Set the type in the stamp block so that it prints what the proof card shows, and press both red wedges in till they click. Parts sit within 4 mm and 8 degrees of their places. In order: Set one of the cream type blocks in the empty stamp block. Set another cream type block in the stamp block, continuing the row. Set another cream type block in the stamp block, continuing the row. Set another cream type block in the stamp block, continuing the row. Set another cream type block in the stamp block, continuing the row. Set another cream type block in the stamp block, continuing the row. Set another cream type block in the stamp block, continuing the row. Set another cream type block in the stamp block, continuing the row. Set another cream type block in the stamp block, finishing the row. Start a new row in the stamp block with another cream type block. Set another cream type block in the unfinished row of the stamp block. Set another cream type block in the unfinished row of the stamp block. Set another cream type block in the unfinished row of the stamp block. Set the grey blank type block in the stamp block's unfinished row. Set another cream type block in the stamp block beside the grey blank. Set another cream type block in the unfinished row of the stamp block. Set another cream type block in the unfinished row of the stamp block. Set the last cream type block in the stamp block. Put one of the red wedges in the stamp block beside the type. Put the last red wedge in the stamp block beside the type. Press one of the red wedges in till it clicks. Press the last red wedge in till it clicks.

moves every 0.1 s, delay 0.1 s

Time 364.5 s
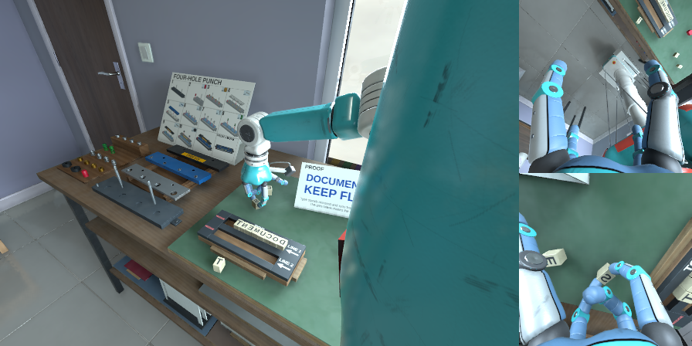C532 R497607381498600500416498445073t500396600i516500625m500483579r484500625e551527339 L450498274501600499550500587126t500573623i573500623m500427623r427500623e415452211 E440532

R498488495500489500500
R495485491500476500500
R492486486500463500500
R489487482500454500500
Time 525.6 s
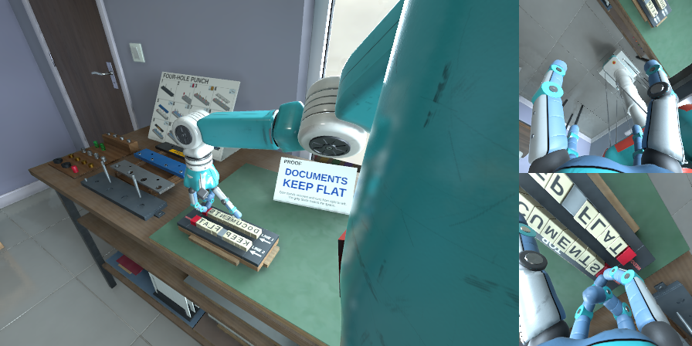C532 R465600369497600500415498552073t500396600i506500622m500483579r495500622e528530335 L451497275501600500550500587126t500573623i573500623m500427623r427500623e416451213 E440532

hold
R503505499
R503499499
R503492499i502500501r499500501
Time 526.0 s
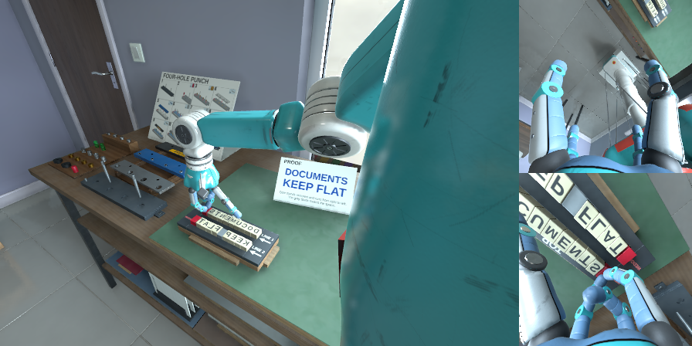C532 R465600369497600500415498552073t500396600i505500622m500483579r494500622e528530335 L451497276501600500550500587126t500573623i573500623m500427623r427500623e416451213 E440532

R502486499i502500501r499500501
R501482499
R501484499i500500499r501500500
R501490499i499500499r501500499
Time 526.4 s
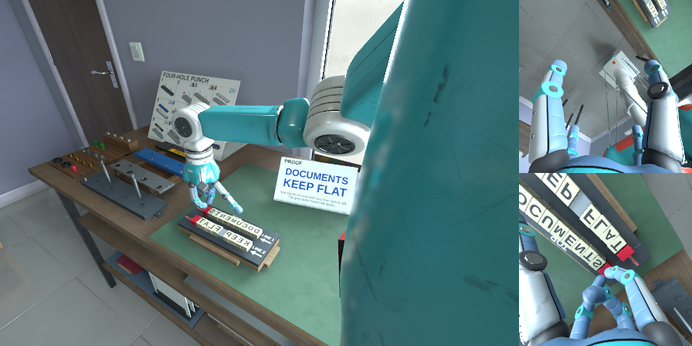C532 R466596368498600500415498552073t500396600i508500624m500483579r492500624e531529336 L451497275501600499550500587126t500573623i573500623m500427623r427500623e416451212 E440532

hold
hold
hold
Ri506500500r494500500
R500499500
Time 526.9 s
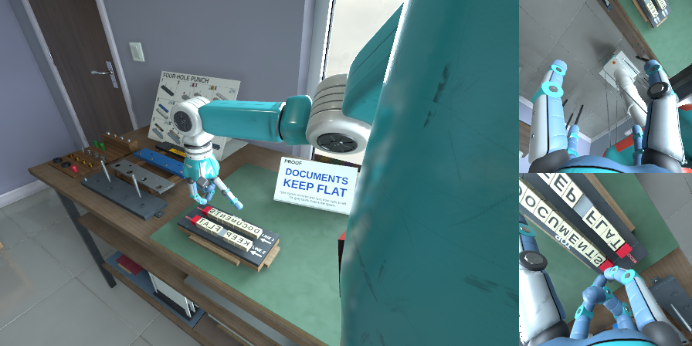C532 R466593368498600500415498552073t500396600i507500623m500483579r493500623e532529336 L451497275501600499550500587126t500573623i573500623m500427623r427500623e416451212 E440532

Ri506500500r494500500
Ri506500500r494500500
Ri506500500r494500500
Ri507500500r494500500
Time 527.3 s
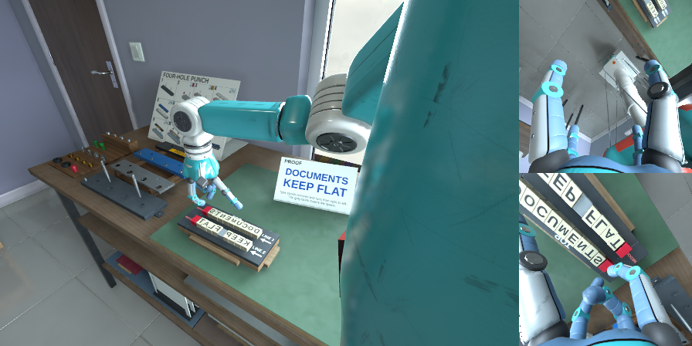C532 R466594368498600500415498552073t500396600i514500623m500483579r487500623e531529336 L451497275501600499550500587126t500573623i573500623m500427623r427500623e416451212 E440532

Ri507500501r493500501
hold
hold
R501502499r498500500
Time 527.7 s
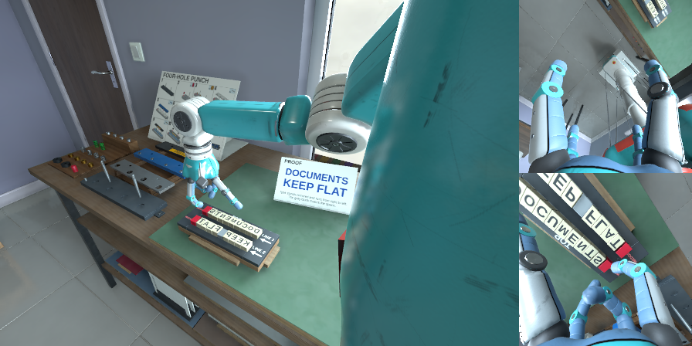C532 R466594368498600500415498552073t500396600i520500623m500483579r480500623e531529336 L451497275501600499550500587126t500573623i573500623m500427623r427500623e416451212 E440532

R501505500i501500500
R501508500
R500508500
R500505499
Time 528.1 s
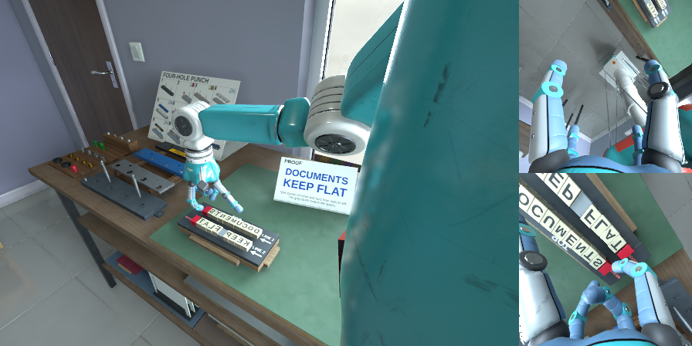C532 R466597368498600500415498552073t500396600i521500623m500483579r479500623e531529336 L451497275501600499550500587126t500573623i573500623m500427623r427500623e416451212 E440532

hold
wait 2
Ri494500501r506500501
hold
hold
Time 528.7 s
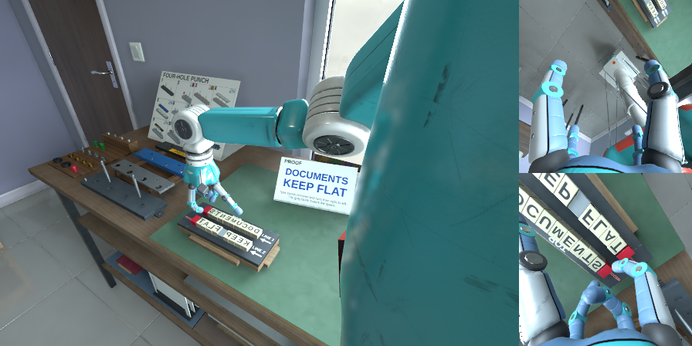C532 R466598368498600500415498552073t500396600i521500624m500483579r479500624e530529335 L451497275501600499550500587126t500573623i573500623m500427623r427500623e416451212 E440532

Ri494500500r506500500
Ri494500500r506500500
Ri493500500r506500500
Ri493500499r507500499
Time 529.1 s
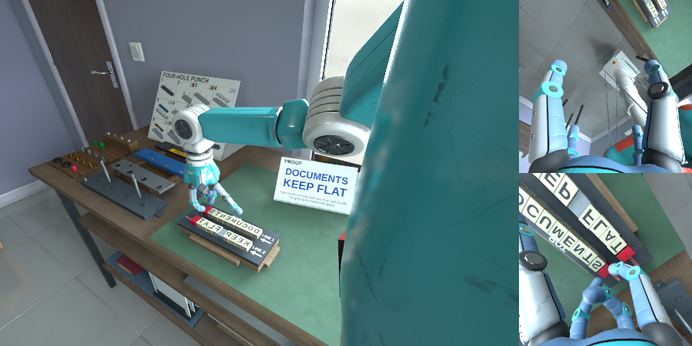C532 R466598368498600500415498552073t500396600i514500625m500483579r486500624e530529335 L451497275501600499550500587126t500573623i573500623m500427623r427500623e416451212 E440532

hold
hold
R501501500i498500499r502500499
R501504500
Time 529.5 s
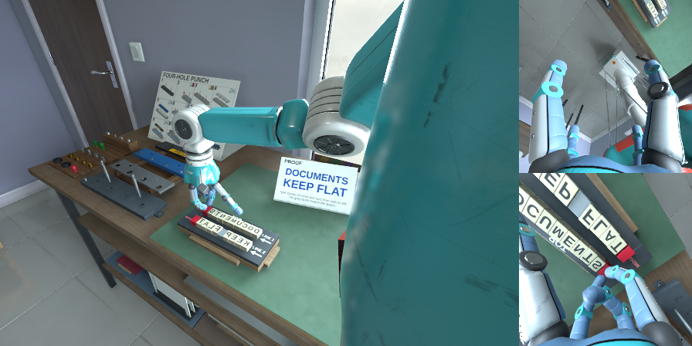C532 R466598368498600500415498552073t500396600i508500624m500483579r492500624e530529335 L451497275501600499550500587126t500573623i573500623m500427623r427500623e416451212 E440532

R501506499
R501507499
R501508499
R503510499
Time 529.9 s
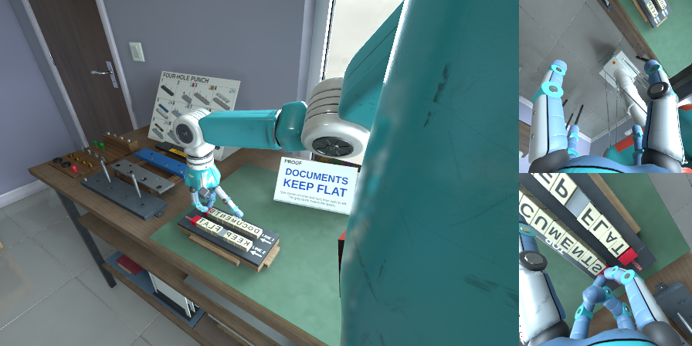C532 R466600368498600500415498552073t500396600i506500623m500483579r494500623e529530335 L451497275501600499550500587126t500573623i573500623m500427623r427500623e416451212 E440532

R504513498i501500501r499500501
R504516498i502500502r498500502
R505517498r499500502
R505517498i501500502
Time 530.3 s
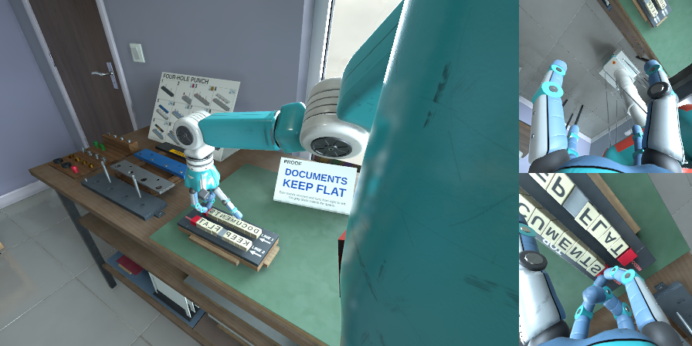C532 R466601369497600500415497552073t500396600i506500622m500483579r494500622e529530335 L451497275501600500550500587126t500573623i573500623m500427623r427500623e416451213 E440532

R505518498i500500502r500500502
hold
R499501502500500500500
hold
Ri501500500r499500500
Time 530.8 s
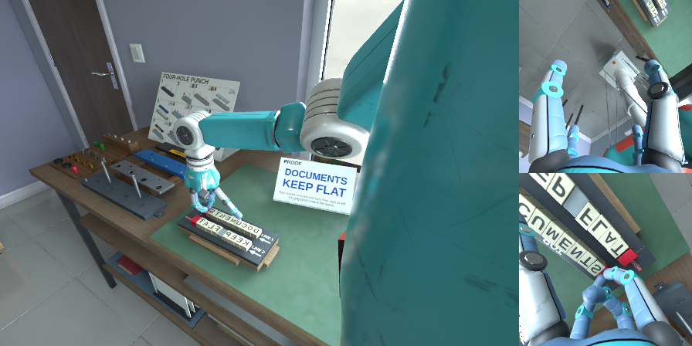C532 R466600369497600501415497552073t500396600i506500623m500483579r494500623e529530336 L451498276501600500550500587126t500573623i573500623m500427623r427500623e416451213 E440532

Ri503500500r498500500
Ri505500500r496500500
R502501499r495500500
R503498498499500499500i506500501
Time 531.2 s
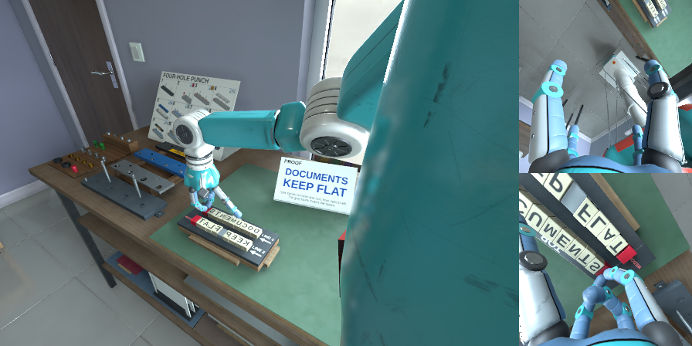C532 R465600369497600501415497552073t500396600i506500622m500483579r494500622e529530335 L451497276501600500550500587126t500573623i573500623m500427623r427500623e416451213 E440532

R503494496498500498500i505500503r494500502
R498491489i502500503r499500502 L501499499
R491492483i498500501r502500501
R488497479i496500499r504500500
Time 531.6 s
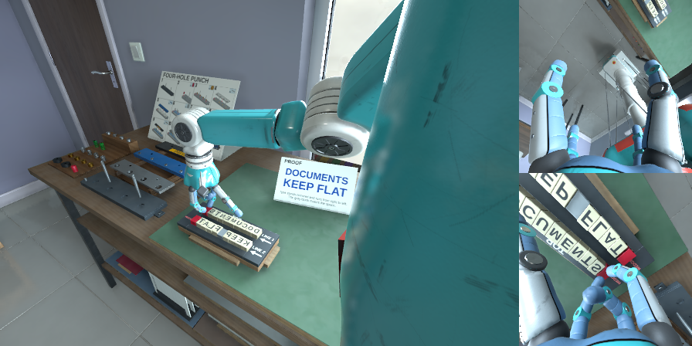C532 R466599367498600499415499552073t500396600i512500625m500483579r489500624e529530335 L451497275501600499550500587126t500573623i573500623m500427623r427500623e416451212 E440532

R488501480i496500498
R493503487
R498504495r501500499
R502505499
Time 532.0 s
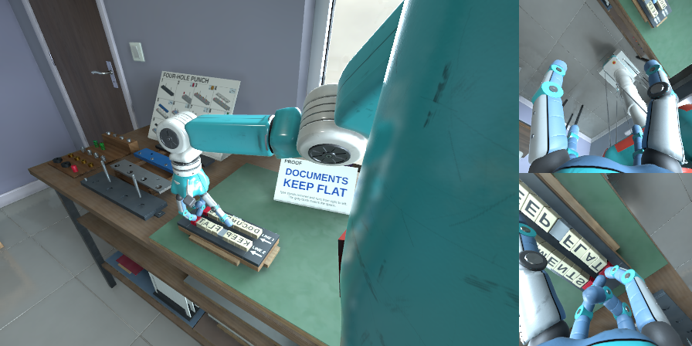C532 R461599359499600499415499552073t500396600i508500624m500483579r493500624e527532332 L451497275501600499550500587126t500573623i573500623m500427623r427500623e416451212 E440532

R503507499
R504510499
R505513498i501500502r498500502
R505515498
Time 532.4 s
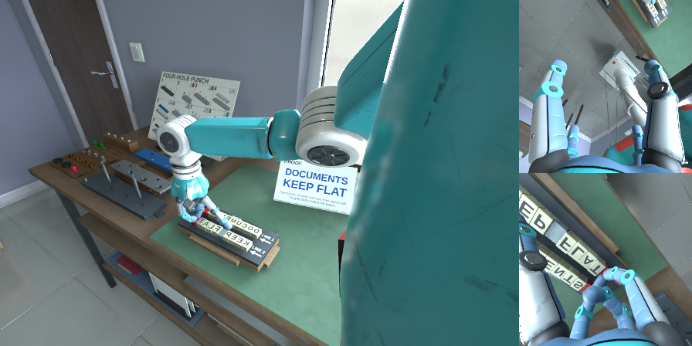C532 R461601359498600499415498552073t500396600i505500621m500483579r495500621e527532332 L451497275501600500550500587126t500573623i573500623m500427623r427500623e416451213 E440532

R506517498r498500503
R507518498i504500503r497500503
R507519498
hold
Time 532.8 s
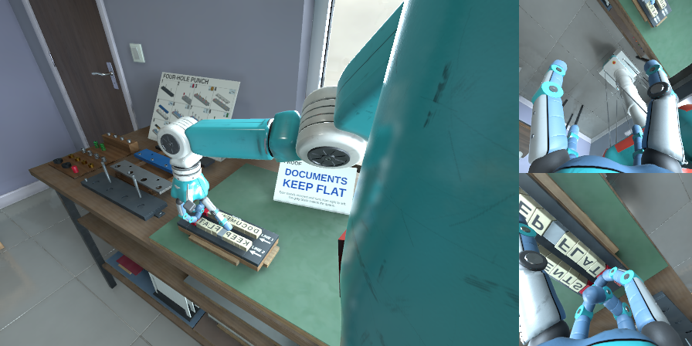C532 R460601360497600500415497552073t500396600i504500621m500483579r496500621e527532332 L451498275501600500550500587126t500573623i573500623m500427623r427500623e416451213 E440532

hold
R505513498
R504508499
R503503500
R502497500i502500502r497500502
R501491500
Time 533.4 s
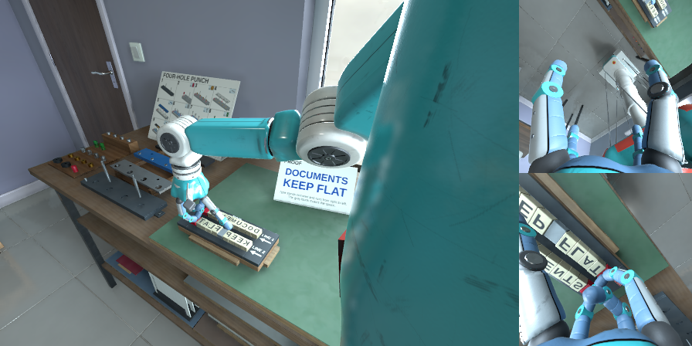C532 R461601359498600499415499552073t500396600i505500622m500483579r495500622e527532332 L451498276501600500550500587126t500573623i573500623m500427623r427500623e416451212 E440532

R501485500
R501482500
R501484500
R501490500
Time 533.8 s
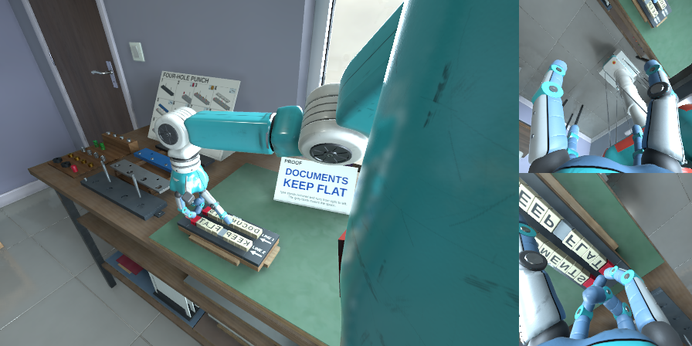C532 R461596359498600499415499552073t500396600i507500623m500483579r493500623e528531333 L451497275501600499550500587126t500573623i573500623m500427623r427500623e416451212 E440532

hold
hold
R500499499
hold
hold
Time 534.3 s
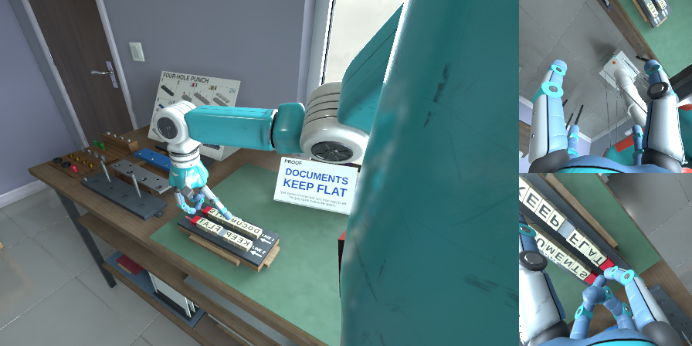C532 R461594359498600499415499552073t500396600i507500623m500483579r493500623e529531333 L451497275501600499550500587126t500573623i573500623m500427623r427500623e416451212 E440532

Ri506500500r494500500
hold
Ri506500500r494500500
Ri506500500r494500500
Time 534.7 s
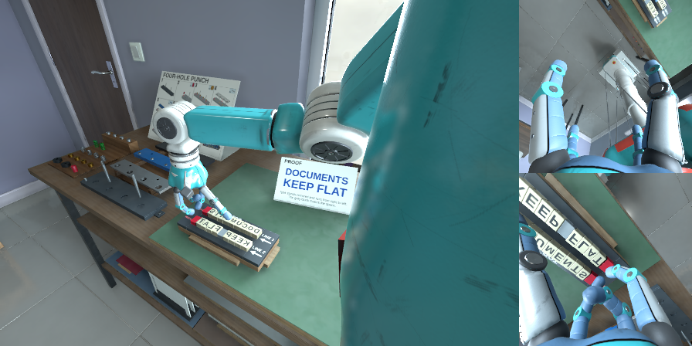C532 R461594359498600499415499552073t500396600i510500623m500483579r489500623e529531333 L451497275501600499550500587126t500573623i573500623m500427623r427500623e416451212 E440532

Ri506500500r494500500
Ri506500500r494500500
Ri507500500r493500500
Ri506500500
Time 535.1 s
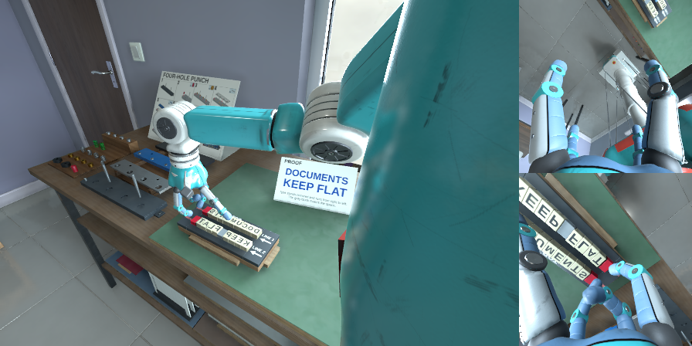C532 R461594359498600499415499552073t500396600i517500623m500483579r483500623e529531333 L451497275501600499550500587126t500573623i573500623m500427623r427500623e416451212 E440532

hold
hold
hold
R501492500
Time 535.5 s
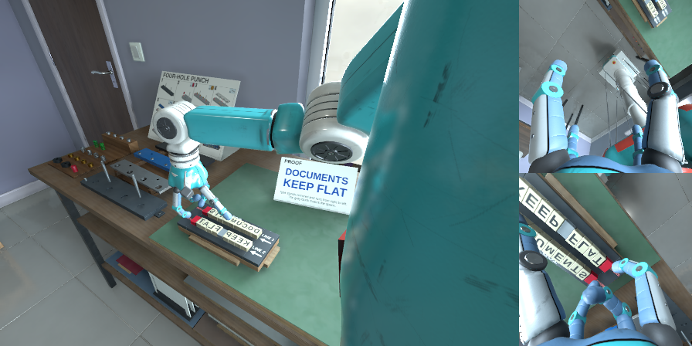C532 R461594359498600499415499552073t500396600i521500623m500483579r479500623e529531333 L451497275501600499550500587126t500573623i573500623m500427623r427500623e416451212 E440532

R501484500
R501472500
R501463499
R500454499
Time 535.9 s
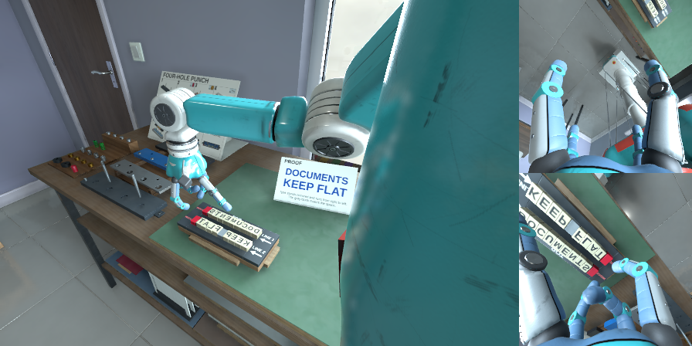C532 R461585359498600499415499552073t500396601i522500623m500483579r479500623e530530335 L451497275501600499550500587126t500573623i573500623m500427623r427500623e416451212 E440532

R500451500
R500458499
R501469500
R501483499
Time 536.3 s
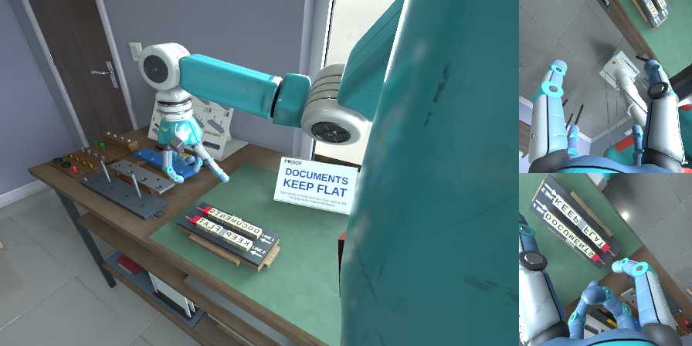C532 R461567359498600499415499552073t500396600i522500623m500483579r479500623e530526339 L451498275501600499550500587126t500573623i573500623m500427623r427500623e416451212 E440532

hold
hold
R501499500
hold
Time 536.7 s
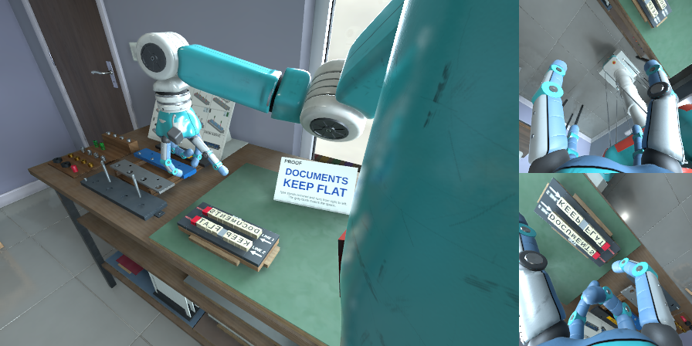C532 R461565359498600499415499552073t500396600i522500623m500483579r479500623e530525340 L451498275501600499550500587126t500573623i573500623m500427623r427500623e416451212 E440532

hold
hold
hold
hold
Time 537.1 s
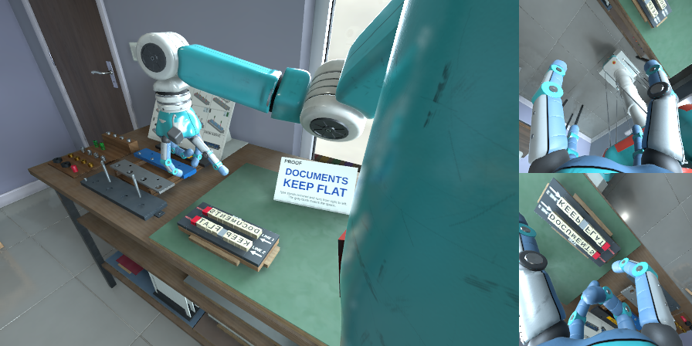C532 R461565359498600499415499552073t500396600i522500623m500483579r479500623e530525340 L451498275501600499550500587126t500573623i573500623m500427623r427500623e416451212 E440532

hold
hold
hold
hold
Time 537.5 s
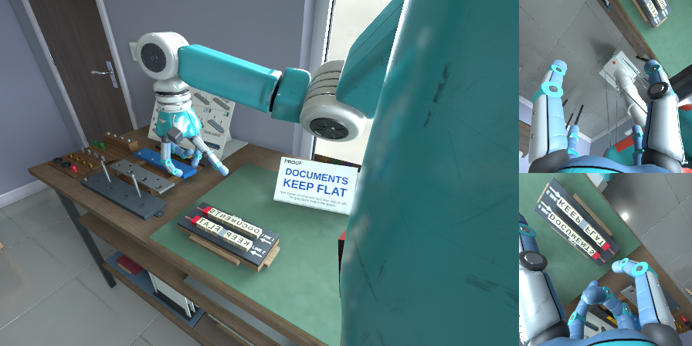C532 R461565359498600499415499552073t500396600i522500623m500483579r479500623e530525340 L451498275501600499550500587126t500573623i573500623m500427623r427500623e416451212 E440532

done
